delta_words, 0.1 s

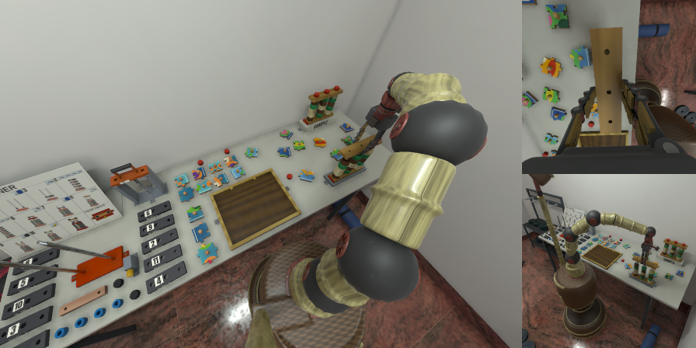R 468 594 562, -1 100 0, 46 0 -89, 51. Base. Head -9 56. Camera 828, 0 83 56, 100 0 0

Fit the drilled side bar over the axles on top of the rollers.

R right 8 down 8 near 4 tipaway 0 close 9 B500500500
